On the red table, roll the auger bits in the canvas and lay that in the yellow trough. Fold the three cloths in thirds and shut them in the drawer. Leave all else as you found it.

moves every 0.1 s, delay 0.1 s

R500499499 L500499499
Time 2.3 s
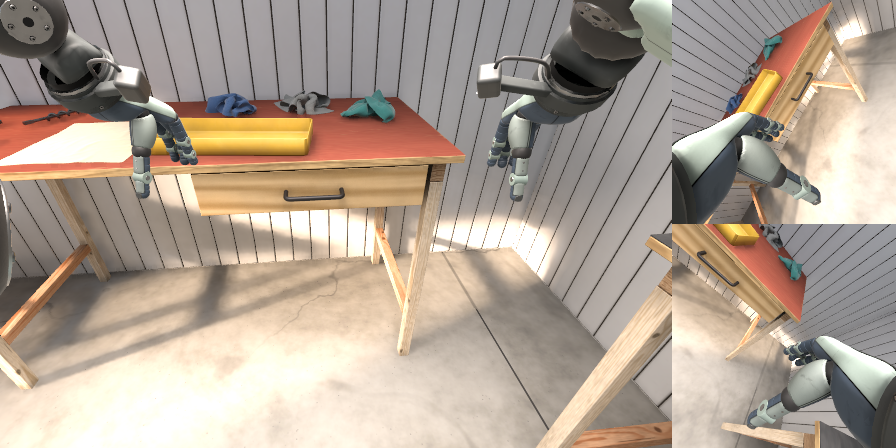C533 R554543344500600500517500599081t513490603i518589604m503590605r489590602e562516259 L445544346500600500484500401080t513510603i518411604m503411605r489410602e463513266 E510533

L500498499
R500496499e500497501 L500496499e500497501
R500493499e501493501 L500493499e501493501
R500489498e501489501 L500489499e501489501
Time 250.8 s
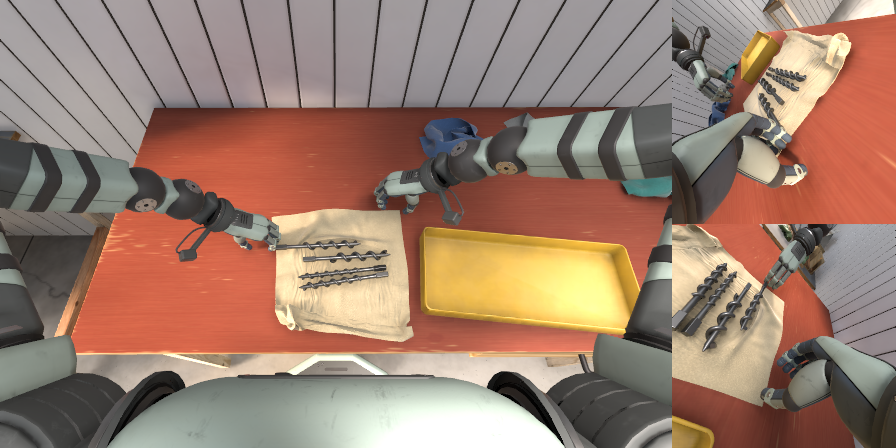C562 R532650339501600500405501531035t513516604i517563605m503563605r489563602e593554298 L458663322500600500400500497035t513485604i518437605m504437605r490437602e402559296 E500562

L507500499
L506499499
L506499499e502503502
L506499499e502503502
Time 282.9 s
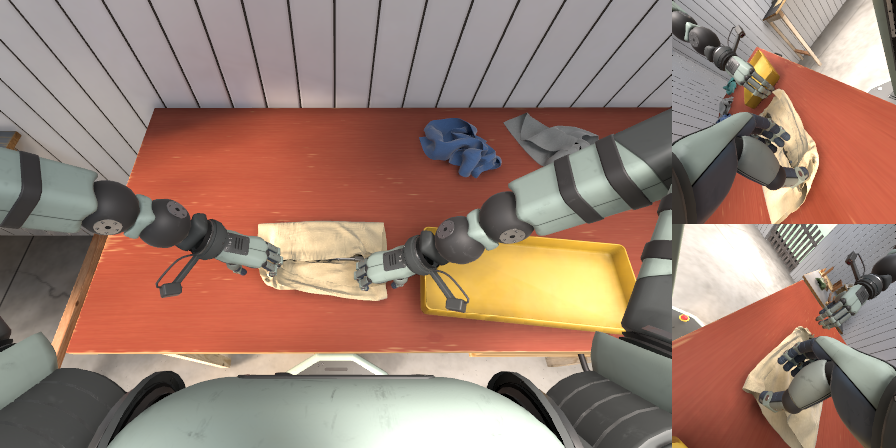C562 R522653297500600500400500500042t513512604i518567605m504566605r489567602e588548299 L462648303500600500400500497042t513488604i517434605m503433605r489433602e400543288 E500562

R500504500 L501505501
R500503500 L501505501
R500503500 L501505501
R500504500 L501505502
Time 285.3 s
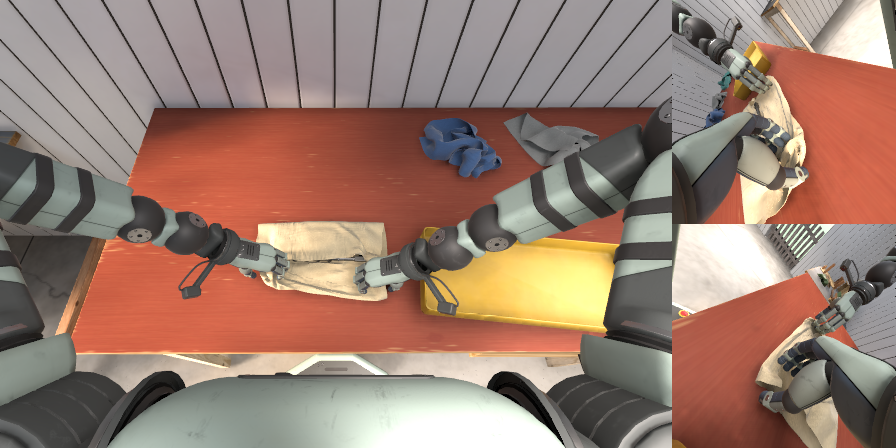C562 R522663299501600500400501501042t513512604i518567605m504566605r489567602e586557303 L463662306500600500400500497042t513488604i517434605m503433605r489433602e403555296 E500562

hold
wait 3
R500499498 L499499499
hold
hold
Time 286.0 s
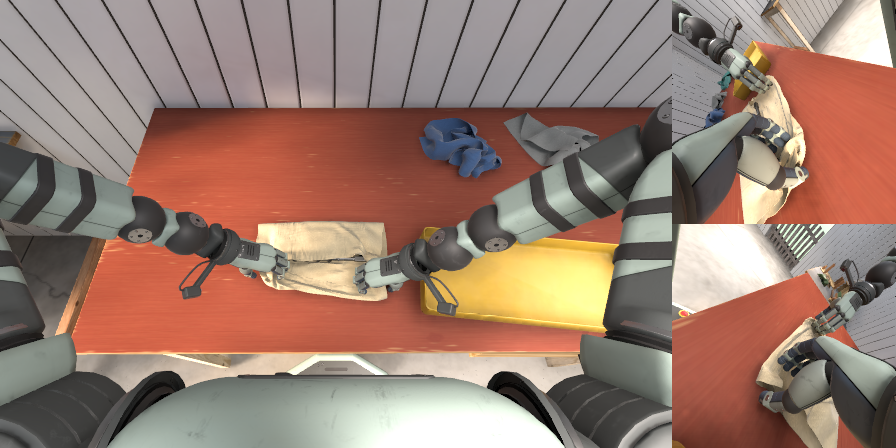C562 R522663298501600500400501501042t513512604i518567605m504566605r489567602e586557303 L463662306500600500400500497042t513488604i517434605m503433605r489433602e403554296 E500562

hold
Rt500503500i500497500m500497500r500497500 Lt500496500i500503500m500503500r501503500
R501500499500500501500t500505500i500495500m500495500r500495500 Lt500494500i500505500m500505500r501505500
Ri500495500m500495500 L501499499r500505500
R501500498t500504500i500495500m500495500r500495500 Lt500496500i500505500m500505500r500505500
Rt500504500i500495500m500495500r500495500 Lt500497500i500505500m500505500r500505500
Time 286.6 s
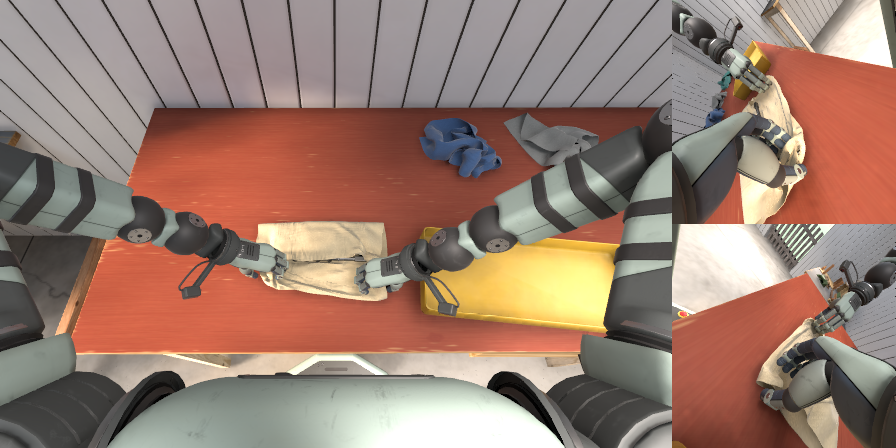C562 R522663298500600500400500501034t513516604i518562605m504562605r489563602e587557303 L463662306500600500400500497032t513483604i517438605m503438605r490438602e403554296 E500562

R501500498t500504500i500495500m500495500r500495500 Lt500497500i500505500r500506500
Rt500504500i500495500m500495500r500495500 L501500500t500497500i500505500m500505500r500506500
Rt499504500i500495500m500495500r500495500 Lt500497500i500505500m500505500r500506500
R500499499500499500500t499504500i500495500m500495500r500495500 Lt500496500i500505500r500506500
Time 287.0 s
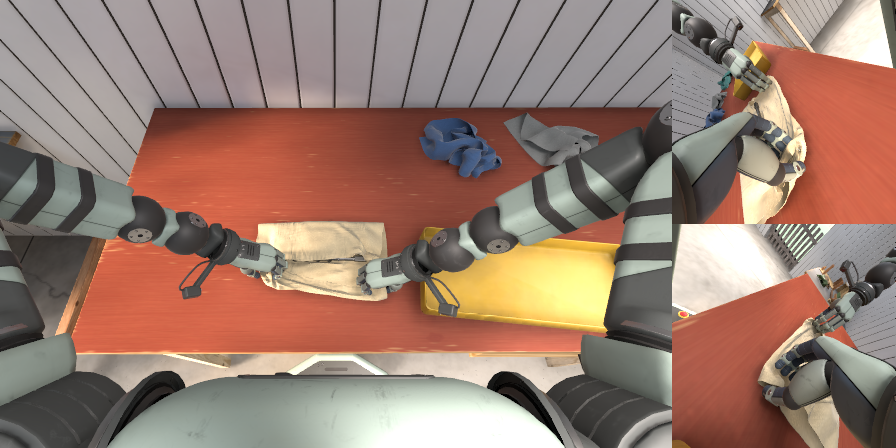C562 R522663298500600500400500501023t513520604i518556605m504556605r489556602e587557303 L463662306500600500400500497023t513480604i517444605m503443605r490444602e404555296 E500562

Rt500504500i500495500m500495500r500495500 L500499499i500505500m500505500r500506500
R500499499500500500500t500505500i500495500m500495500r500495500 Lt500496500i500505500m500505500r500506500
R500500499t500505500i500495500m500495500r500495500 Lt500496500i500505500m500505500r500506500
Rt500505500i500495500m500495500r500495500 Lt500496500i500505500m500505500r500506500
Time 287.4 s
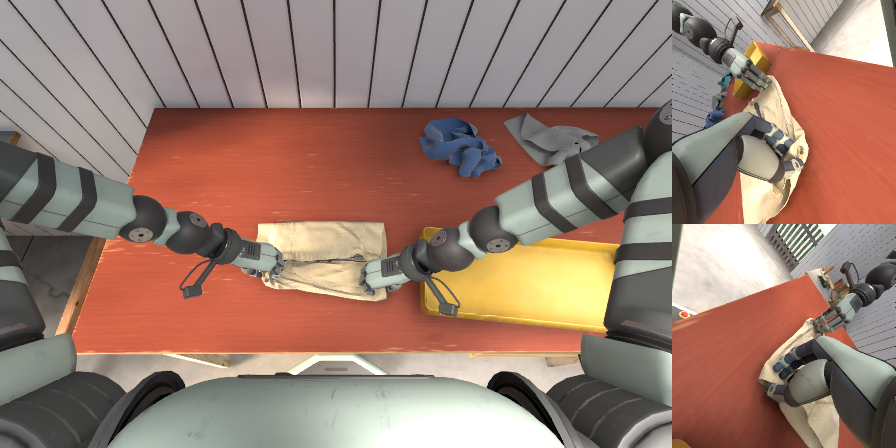C562 R522663298500600500400500500013t513525605i518550605m504550605r489550602e587557303 L463662306500600500400500497014t513476604i517450605m504449605r490452603e403554296 E500562

Rt500505500i500495500m500495500r500495500 Lt499496500i500505500m500505500r500506500
Rt500505500i500494500m500495500r500495500 Lt499496500i500506500m500505500r500506499
Rt500505500i500494500m500495500r500495500 Lt500495500i500506500m500505500r500506499
Rt500505500i500494499m500494500r500495500 Lt500495500i500507499m500505500
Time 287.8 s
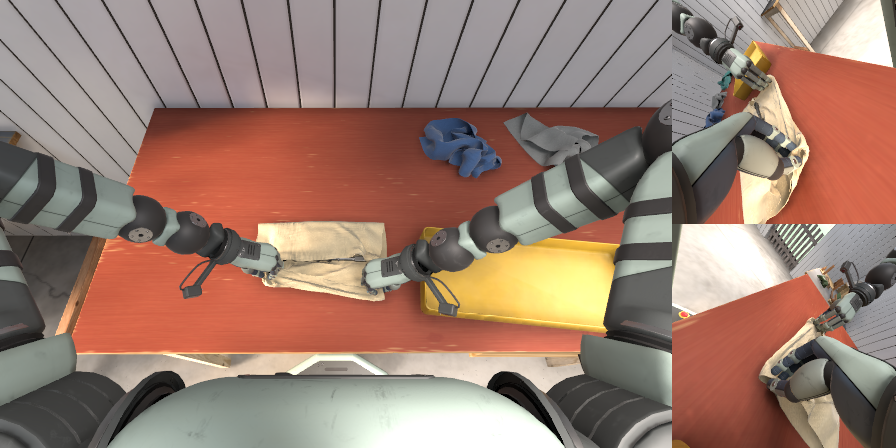C562 R522663298500600500400500500001t513531605i518545606m504544606r489545602e587557303 L463662306500600500400500497004t512471604i517455606m504455605r489459602e403554296 E500562

Rt500505500i500494498m500495500r500495500 Lt500495500i500506498m500505500
Rt500507499r500496500 Lt500494500m500505500
Rt500508499 Lt500493500
Rt501512496i499494497m500496497 Lt501490497i499505498m500504498
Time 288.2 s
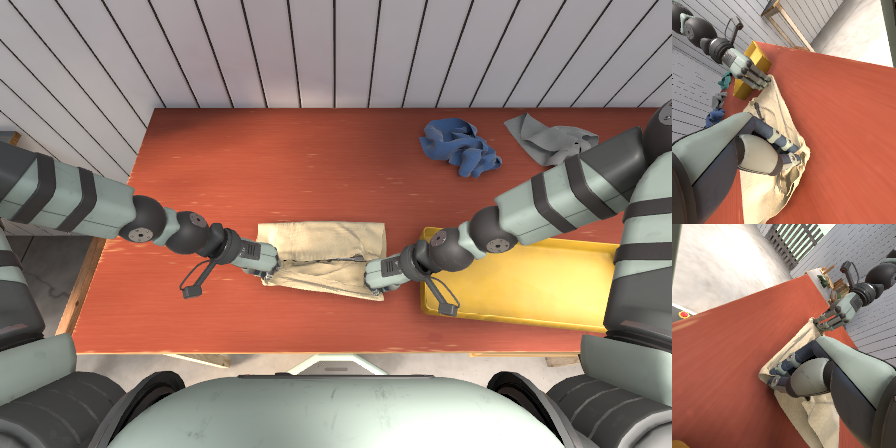C562 R522663298500600500400500500000t512532606i519541605m504540607r489539602e587557303 L463662306500600500400500497000t512469606i518458605m503459607r489462602e403554296 E500562

Rt503527488i497485493m501491495 Lt503474488i498515493m501509494
Rt506539476i496477487m501487492 Lt506461477i497524487m502514492
Rt507540473i495475486m502487492 Lt507458472i497526484m502515491
Rt507535475i495475485 Lt507460473i496526485
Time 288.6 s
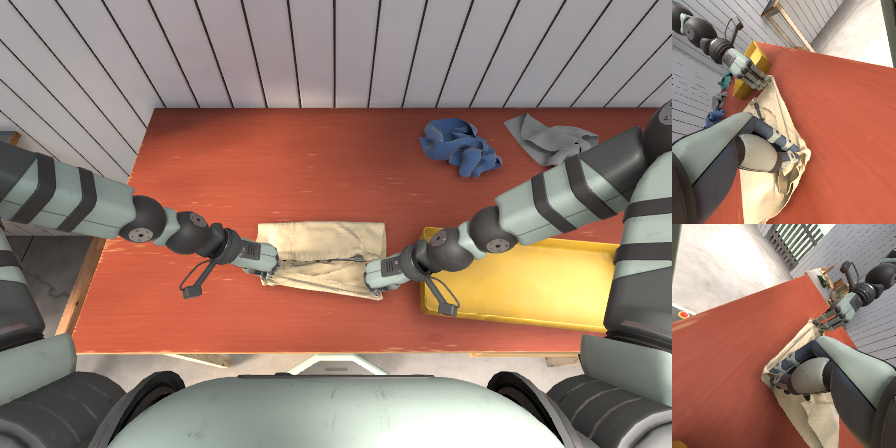C562 R522663298500600500400500500000t512540603i519542605m503536604r489538602e587557303 L463662306500600500400500497000t512466605i518458605m503460606r489462602e403554296 E500562

hold
Li496525485
R500497499 L500498498
R500494499 L500495498
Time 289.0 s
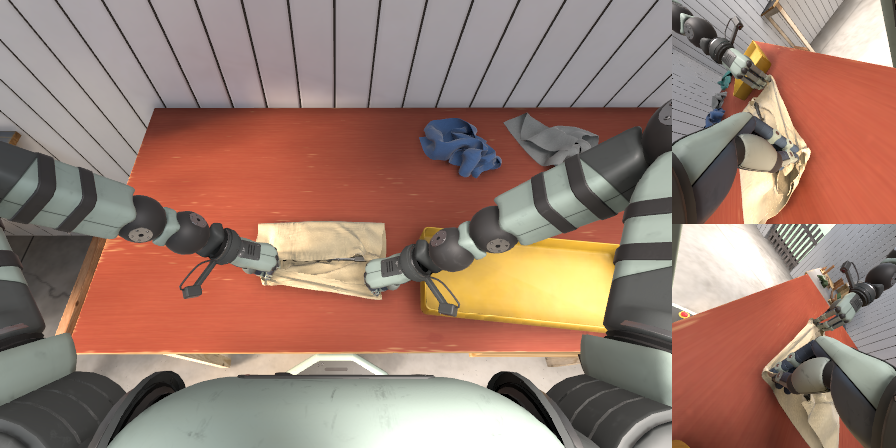C562 R522663298500600500400500500000t512541603i519542605m504536604r489538602e587557303 L463662306500600500400500497000t512465605i518459605m503461606r489462602e403554296 E500562

R501490498t507532477 L499492497
R501486498 L499490495
R501484498 L500488495t507461474
R501483499 L500487496
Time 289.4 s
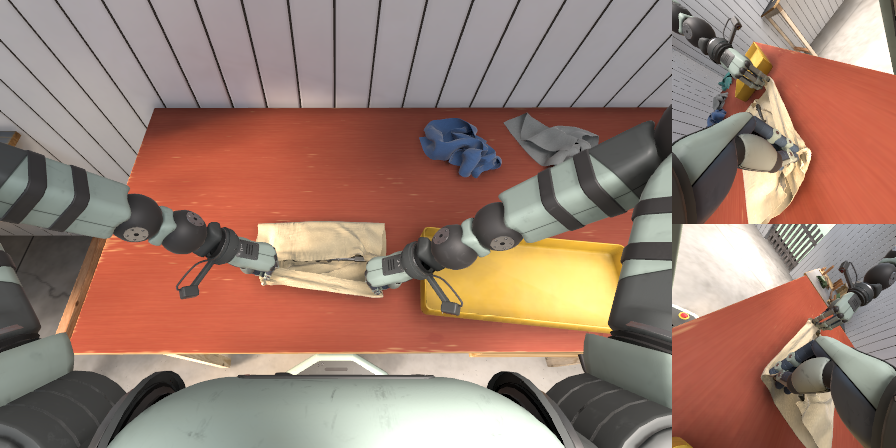C562 R522658298500600500400500500000t512542602i519542606m504536604r489538602e587553301 L463659305500600500400500497000t512465604i518459605m503461606r489462602e402551294 E500562

R501484499 L499487497500500501500
R501484501 L499487497
R501484502 L500487499
R501485504 L500487500
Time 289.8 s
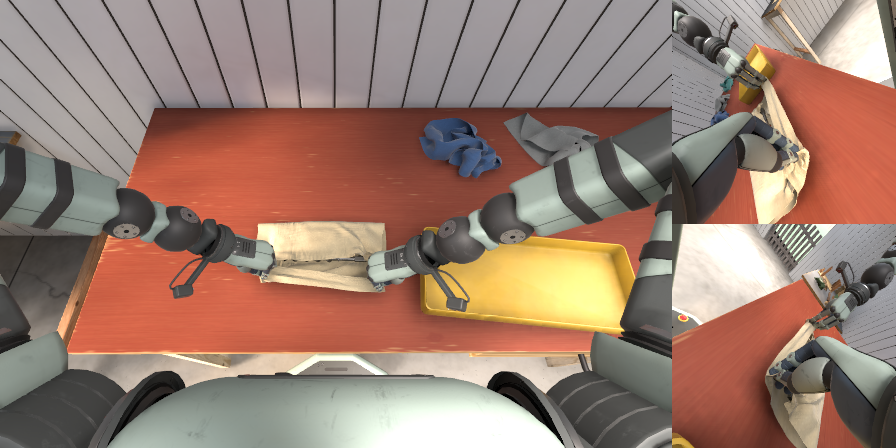C562 R522652298500600500400500500000t512543602i519542606m504536604r489538602e588546298 L463654304500600500400500497000t512465604i518459605m503461606r489462602e402546292 E500562

R501486506 L499487502500501500500
R501486507500500499500 L499488503
R501487509 L499488504
R500487509e502492495 L499488504
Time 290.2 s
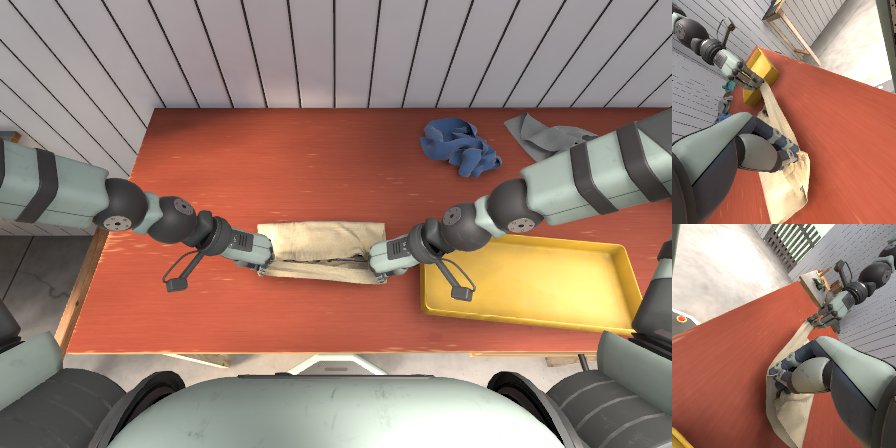C562 R523646301500600500400500500000t512543602i519542606m504536604r489538602e588541296 L463649305500600500400500498000t512465604i518459605m503460606r489462602e402542290 E500562

R501487509 L499488505e498494495
R502488509 L499489505
R501488508 L499489504500501500500
R501488507 L499490504
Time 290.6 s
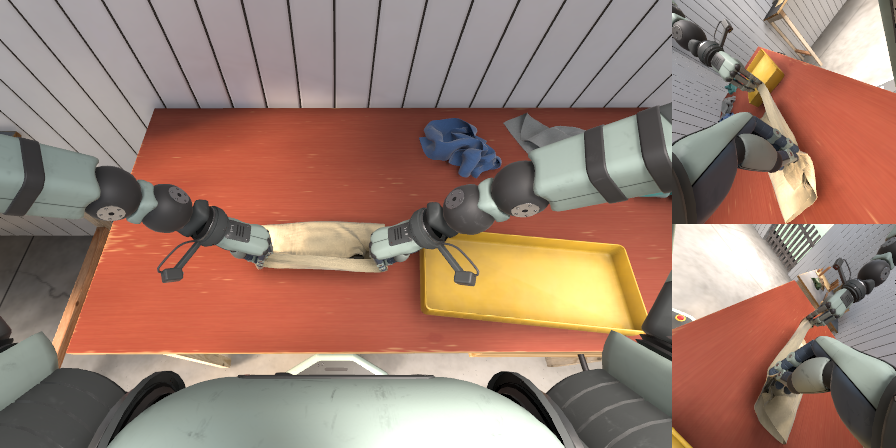C562 R523641305500600500400500500000t512543602i519542606m504536604r489538602e589538293 L462644307500600500400500498000t512465604i518459605m503460606r489462602e401540287 E500562

R501491506 L500492503
R501493505 L500493502
R501496502
hold
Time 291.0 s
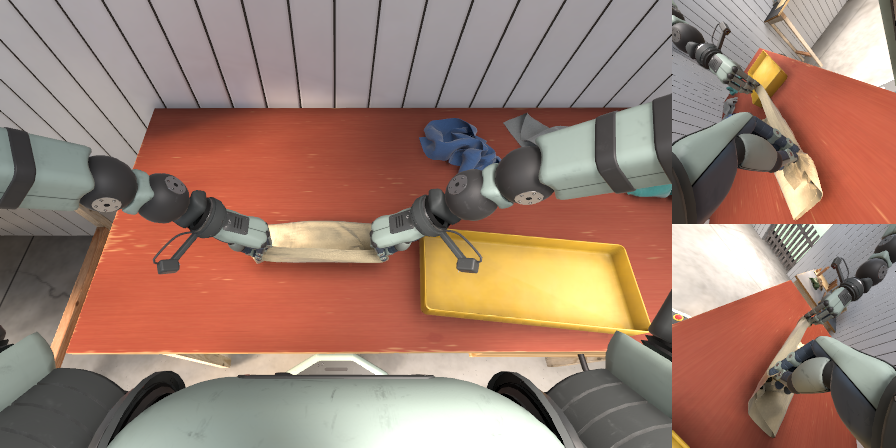C562 R523638308500600500400500500000t512543602i519542606m504536604r489538602e589536292 L462641309500600500400500498000t512465604i518459605m503460606r489462602e401538286 E500562

hold
L499499499
R500499499
hold
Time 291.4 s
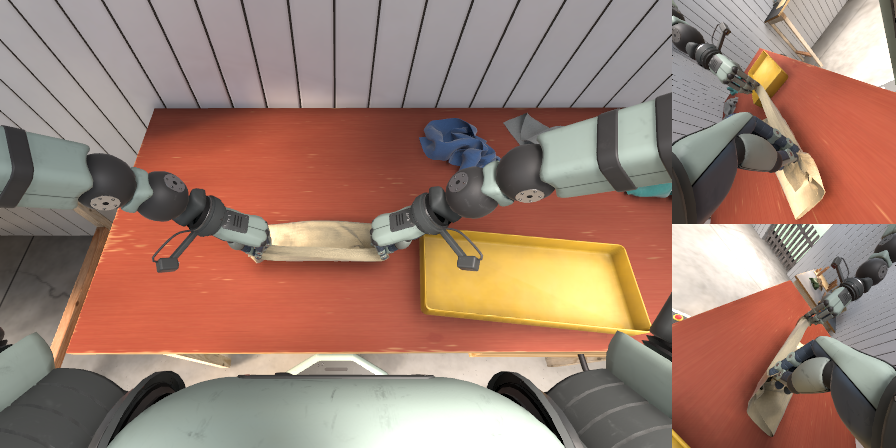C562 R523637308500600500400500500000t512543602i519542606m504536604r489538602e589536292 L462641309500600500400500498000t512465604i518458605m503460606r489462602e401538286 E500562

hold
hold
hold
hold
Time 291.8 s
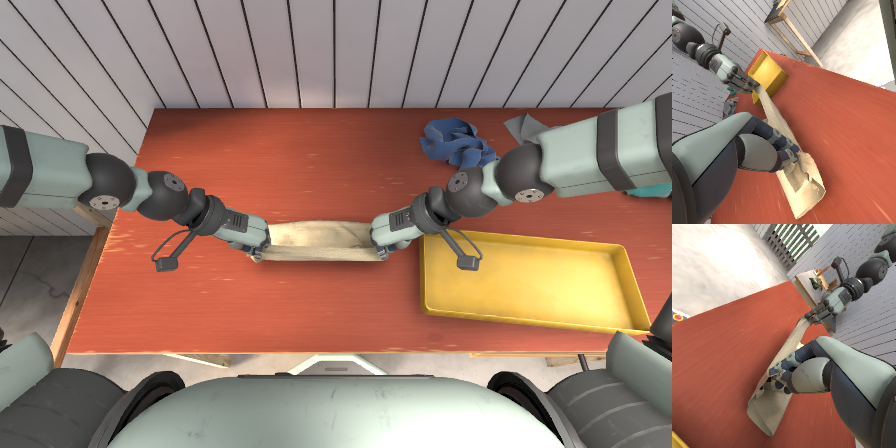C562 R523637308500600500400500500000t512543602i519542606m504536604r489538602e589536292 L462641309500600500400500498000t512465604i518458605m503460606r489462602e401538286 E500562

hold
hold
hold
hold
hold
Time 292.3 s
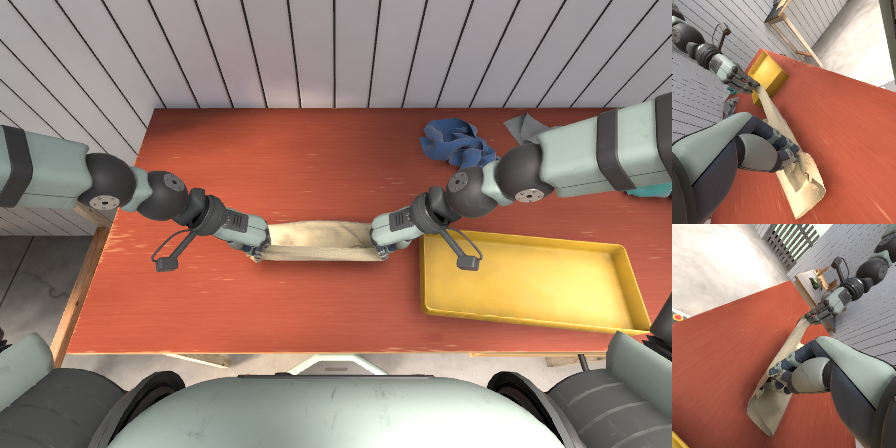C562 R523637308500600500400500500000t512543602i519542606m504536604r489538602e589536292 L462641309500600500400500498000t512465604i518458605m503460606r489462602e401538286 E500562

hold
hold
hold
hold
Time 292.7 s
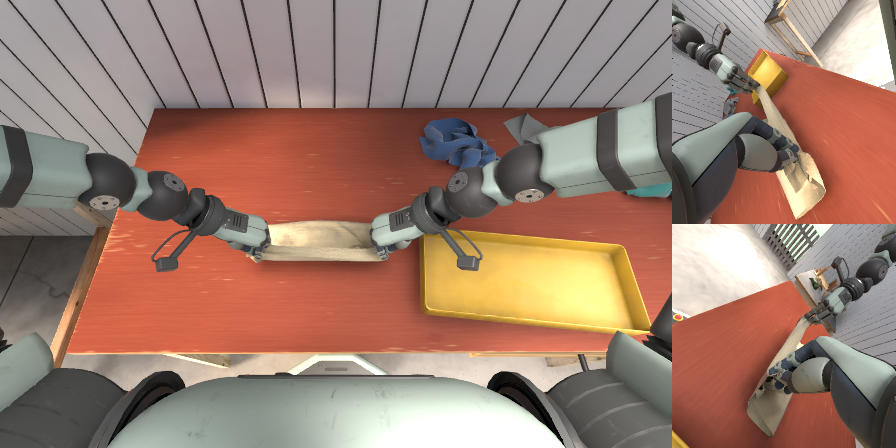C562 R523637308500600500400500500000t512544601i520543606m504531601r489538602e589536292 L462641309500600500400500498000t512465604i518458605m503460606r489462602e401538286 E500562

Rm501496497
hold
hold
Rt507529479
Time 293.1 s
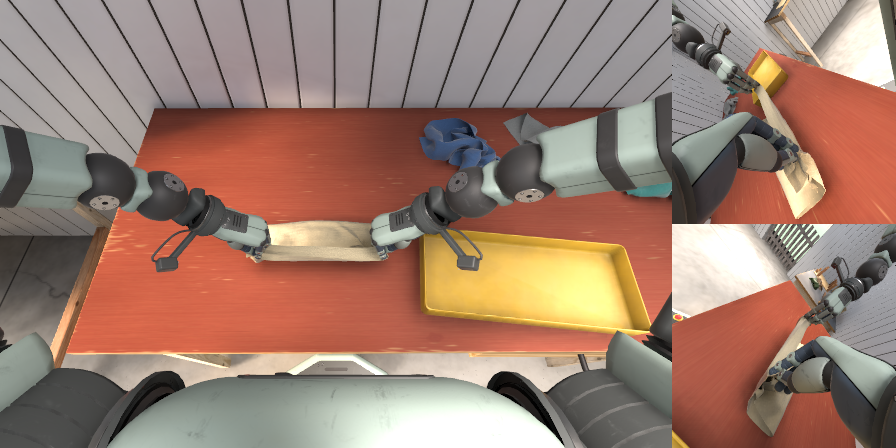C562 R523637308500600500400500500000t511544601i519543606m504531601r489538602e589536292 L462641309500600500400500498000t512465604i519458606m503460606r489462602e401538286 E500562

hold
hold
hold
hold
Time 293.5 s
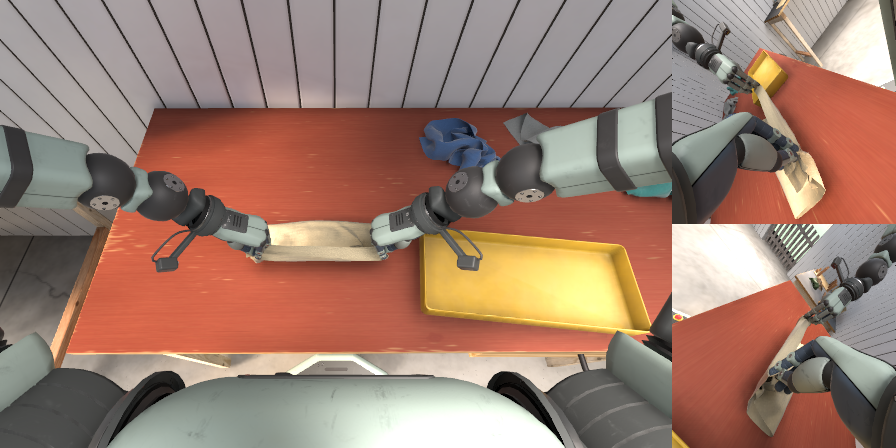C562 R523637308500600500400500500000t511545601i519543606m504531601r489538602e589536292 L462641309500600500400500498000t512465604i519458606m503461606r489462602e401538286 E500562

hold
hold
hold
hold
hold
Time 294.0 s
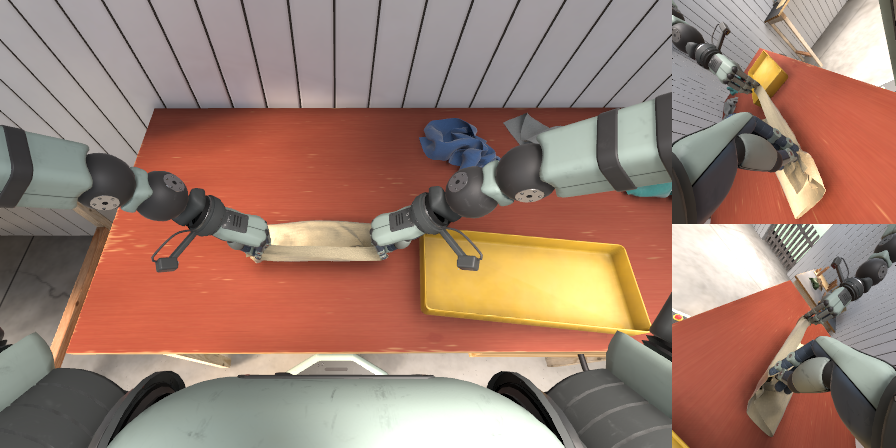C562 R523637308500600500400500500000t511545601i519543606m504531601r489538602e589536292 L462641309500600500400500498000t512465604i519458606m503461606r489462602e401538286 E500562

hold
hold
hold
R501499503 L500499502
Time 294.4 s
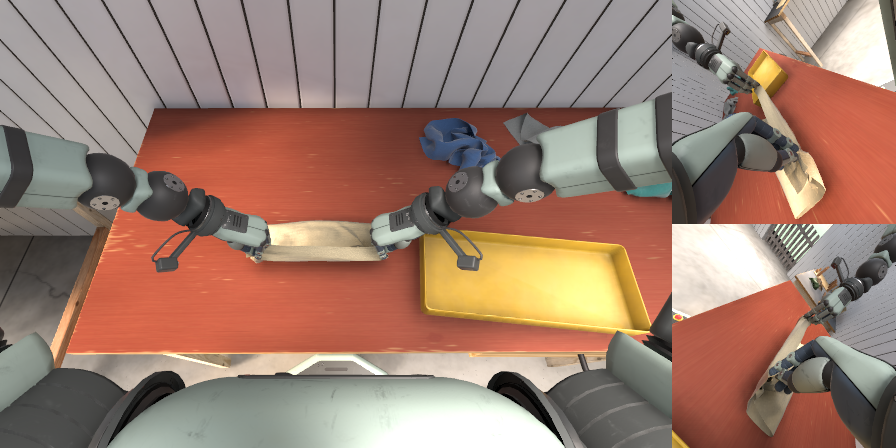C562 R523637308500600500400500500000t511545601i519543606m504531601r489538602e589536292 L462641309500600500400500498000t512465604i519458606m503461606r489462602e401538286 E500562

R501499507499500500500 L500499505499501501500
R500499511498500500500 L500499509498501500500
R500500513497500500500 L500499512497501500500
R500500515497500500500 L499499514497500500500
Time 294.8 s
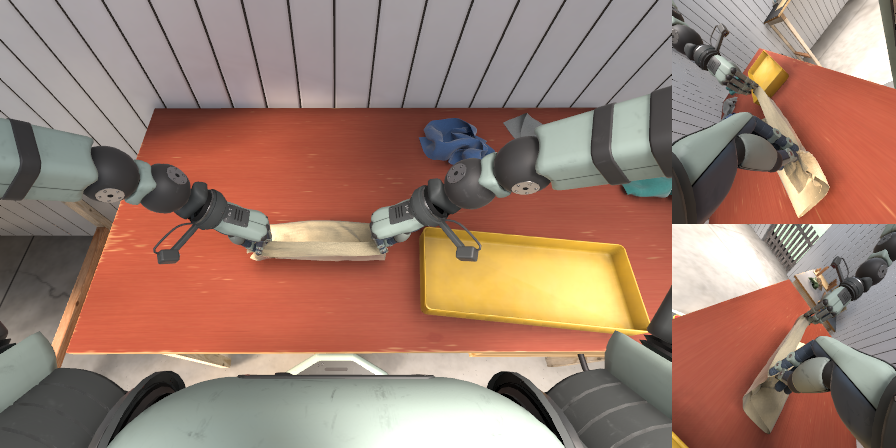C562 R523637312500600497400500500000t511545601i519543606m504531601r489538602e588537293 L462641313500600497400500500000t512464604i519458606m503461606r489462602e403538288 E500562

R500500515497500501500 L499500513497500500500
R500500515498500501500 L500500513497501500500
R500501514498500500500 L500501513498501500500
R500502514497500500500 L500501513498500500500
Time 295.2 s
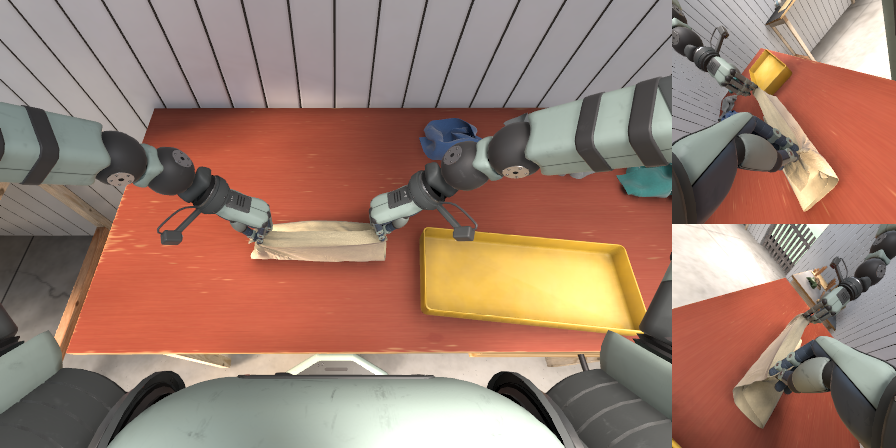C562 R523638319500600493400500500000t511546601i519542606m504531601r489538602e586538295 L462641319500600493400500500000t512464604i519458606m503461606r489462602e406539291 E500562

R500503514497501500500 L500502512497500500500
R500504514497500500500 L500503512497500500500
R500504514497500500500 L500504512497500500500
R500505514498500500500t507522483i496481488 L500504512498500500500
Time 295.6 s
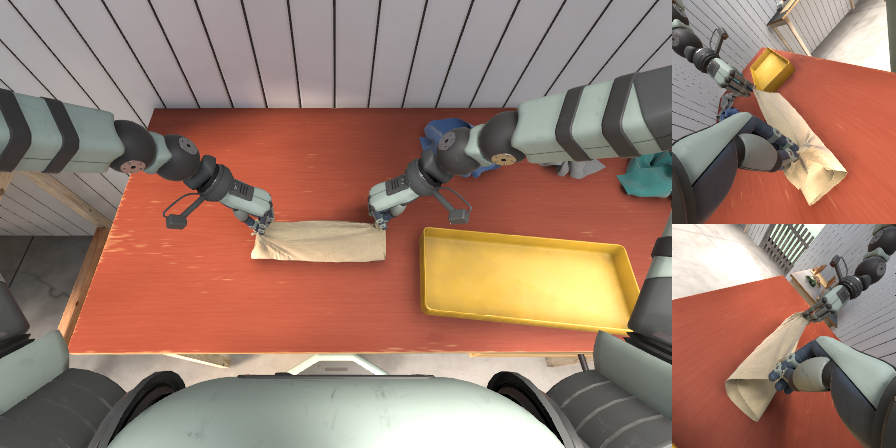C562 R523639325500599488400500500000t511554597i517534602m504532601r489538602e584542298 L462643324500599489400500500000t512464604i519458606m503461606r489462602e408542294 E500562

R500505514498500500500t507518486 L500504512498500500500
R500505513498500500500i497484490 L500505512497500500500
R500505513498500500500i497483489 L500505512497500500500
R500507513497500500500 L500506511498500500500
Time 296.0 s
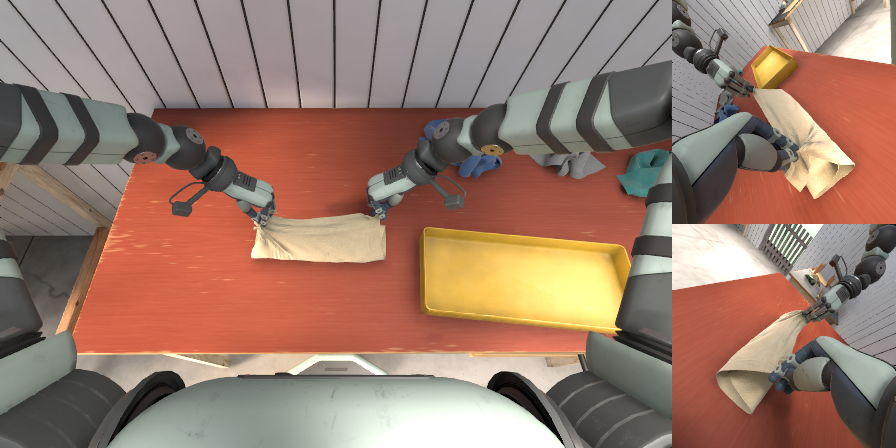C562 R523642331500599485400500500000t511554596i517535603m504532601r489538602e581545301 L462645329500599485400500500000t512464604i519458606m503461606r489462602e411546298 E500562

R500508513497500500500t507517487 L500506511498500500500
R500509512498500500500 L500507511498500500500
R500509511498500500500 L500507510498500500500
R500510510498500500500 L500508509498500500500
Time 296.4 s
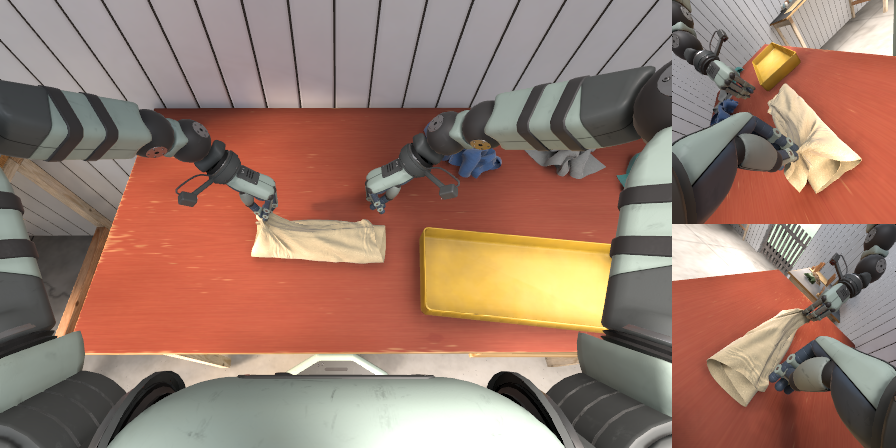C562 R523646336500598481400500500000t511554596i517534602m504532601r489538602e578551304 L462648334500598482400500500000t512464604i519457606m503461606r489462602e414550301 E500562

R500510509498500500500 L500508509498500500500
R500511509498500500500t502482508i500507503m499510504r500504500 L501509509498500500500
R500511510498500500500 L501509509498500500500
R500510509498500500500t502487507i500504502m499509504 L500508508498500500500
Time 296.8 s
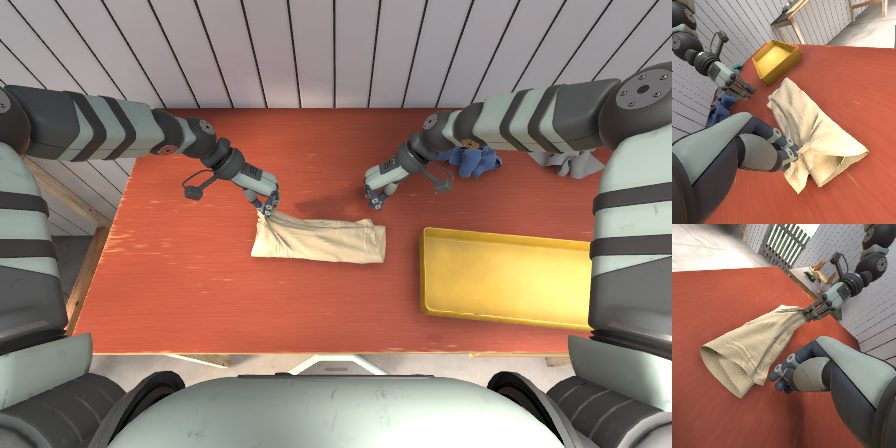C562 R523650341500598478400500500000t511551598i518539604m504533601r489541602e575557307 L462652338500598478400500500000t512464604i519458606m503461606r489462602e416556304 E500562

R500509507t503502500i499492496m500504502 L500507507498500500500
R500507505499500500500t502502500i500492495m499503501 L500506505
R500505503t501494504i500497497m499505502 L500504503
Rt500491506i500502499m499506503
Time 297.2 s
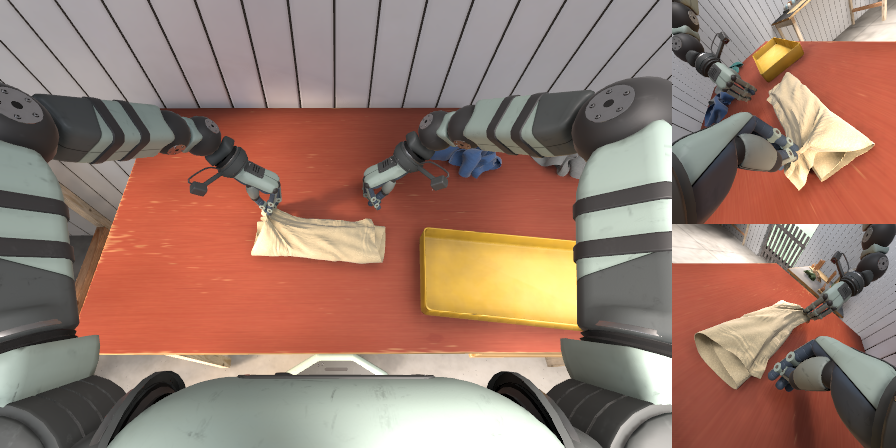C562 R523654344500597476400500500000t512553598i519535602m504535601r489542602e573562308 L462655341500597476400500500000t512464604i519458606m503460606r489462602e418560305 E500562

R500500499t499486507i500505501m499506503 L500500499500500501500
Rm499506503
Rt499484505i501504501m499506503 L500499499500500500500
Ri501504500
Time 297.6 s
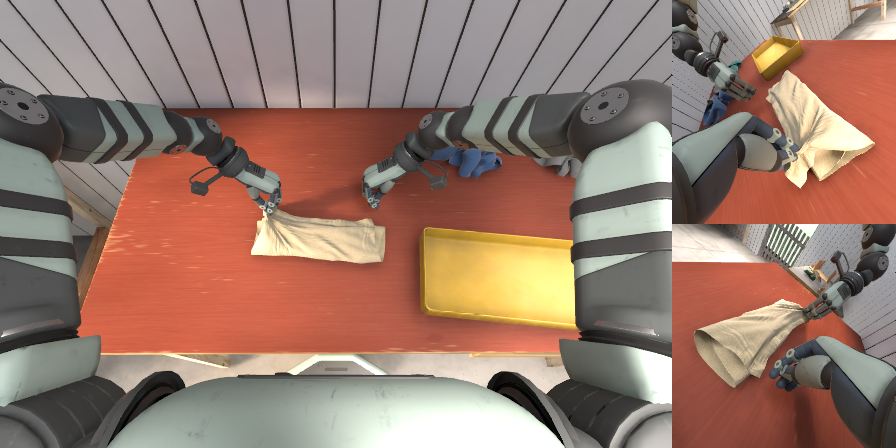C562 R523654344500597476400500500000t512551600i519539602m503537602r489542602e573562309 L462655341499597476400499500000t512463604i519458606m503460606r489462602e418560306 E500562

Rt498485505
Rt498487504i501503500
Rt498491503i501501500m499505502
Rt497489504i502502501 L500499499
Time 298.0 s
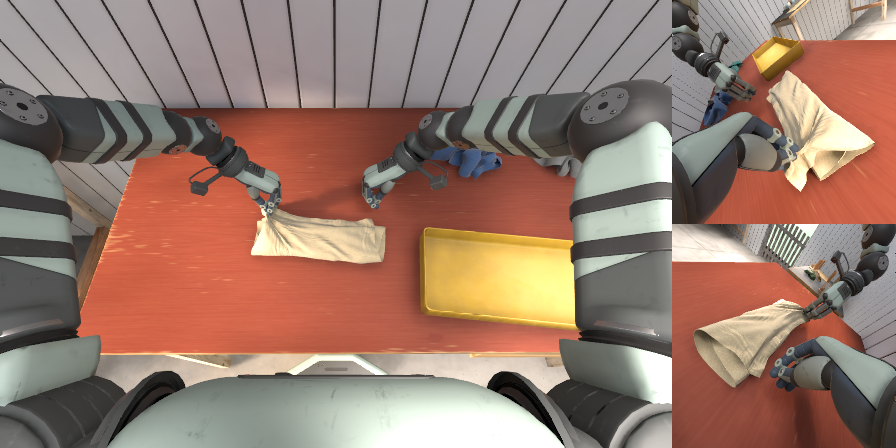C562 R523654344500597476400500500000t512549601i519539601m503537602r489542602e573562308 L462655341500597476400500500000t511462604i519458606m503458607r489462602e418560306 E500562

R500499499t497491503i502501501
hold
Rt497490503i501502501
Rt497491503i500501501m500504502
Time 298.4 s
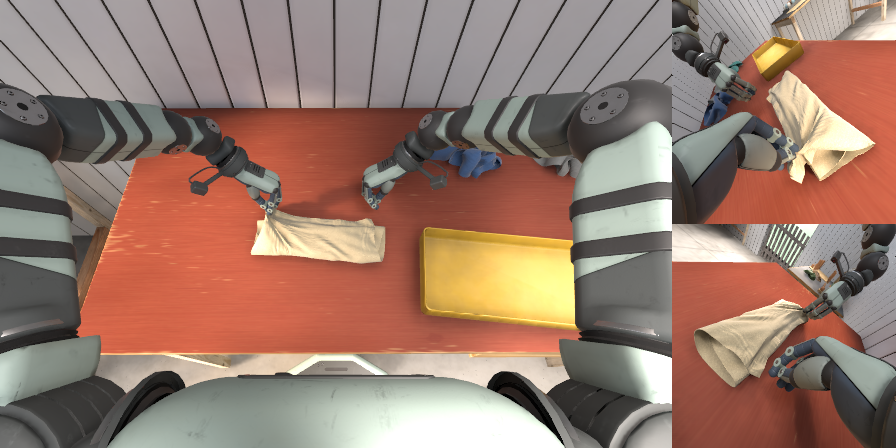C562 R523654344500597476400500500000t513547601i521540602m503537602r489542602e573562308 L462655341500597476400500500000t511461603i519458606m503458607r489462602e418560306 E500562

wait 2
Rt496492503i501500500
hold
Rt496492502
R499498498500502500500t496488503i501501500m499508503r500504501
R498495497501506499500t494467505i502517504m498529506r498524503
R496492495503510498500t495442501i502542502m497554501r498544499
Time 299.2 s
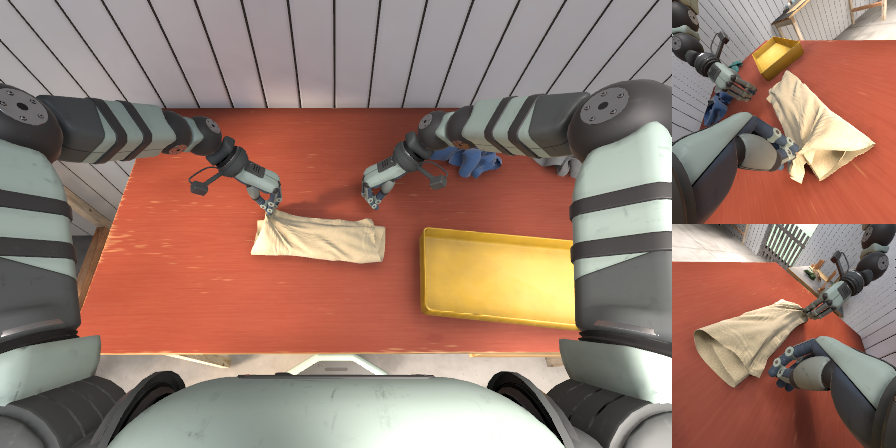C562 R523654343500597476400500502000t513546602i522540602m503539602r489545603e573561308 L462655341500597476400500500000t511461603i519458606m503458607r489462602e418560305 E500562

R493488494504514498500t496443498i501558493m499554496r500548494
R492488492505516497500t499457491i498544490m502534492
R491488492505517497500t501478492i497524491m502517493r503516495
R491491492504517497500t501489496i496508497m501508497r501509495e508489494
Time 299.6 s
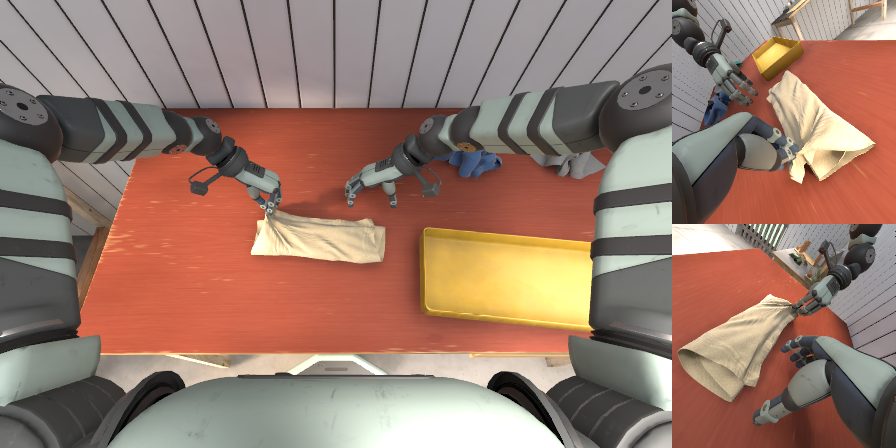C562 R520650341499598482403503522081t508485601i523596598m502595601r488594599e577553305 L462655341500597476400500500000t511461603i519458606m503458607r489462602e418560306 E500562

R489493493503518498500r501506497
R489495493503518499500t501498499i497501500
R489497492503518499500
R488498492503518499500i499500501
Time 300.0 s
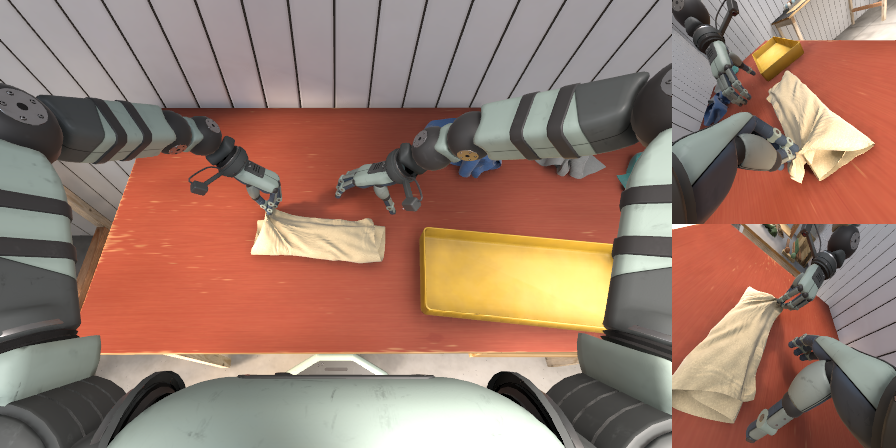C562 R515647339498599487412504547081t510480599i519600596m503601599r490601596e579549304 L462655341500597476400500500000t511461603i519458606m503458607r489462602e418560306 E500562

R488500492503517499500t501499499
R488501492503517499500
R488501492502518499500t502500499i499499501
R487500492502518499500t502500499
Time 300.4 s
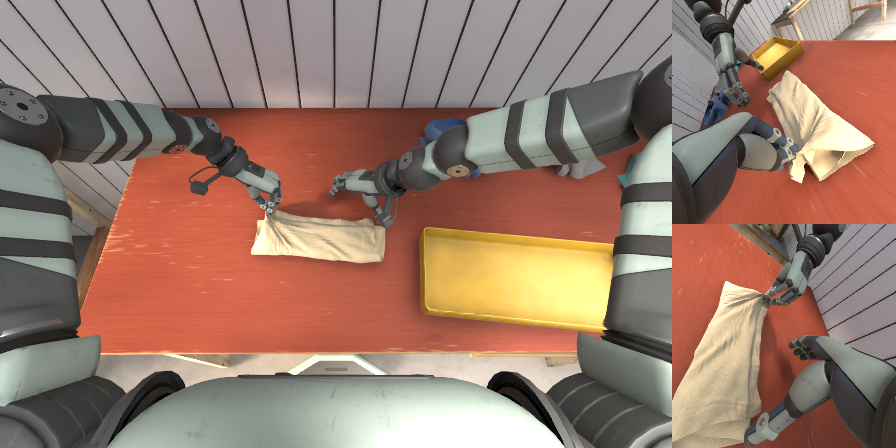C562 R510647336497600492426503567081t511478598i519601597m503601599r490601596e575548305 L462655341500597476400500500000t511461603i519458606m503458607r489462602e418560306 E500562

R487500492502518499500
R488501491503518499500
R488501491503518500500
R488501491502518500500
